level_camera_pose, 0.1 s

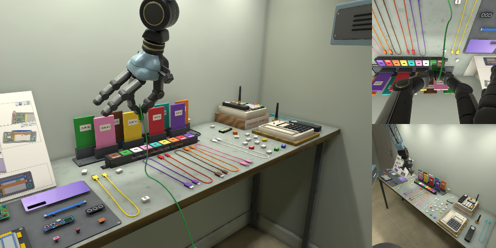R -134 190 806, -25 94 24, -78 -5 -62, 1, tips 0 -11 176, 30 126 155, 0 13 179, -30 126 155. Base. Camera 1231, 0 29 96, 100 0 0
R466547451475594524422495438001t500500500i500500500m500500500r500500500 B500500500

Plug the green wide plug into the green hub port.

R457559462471591528422494438000t500505499m500491497
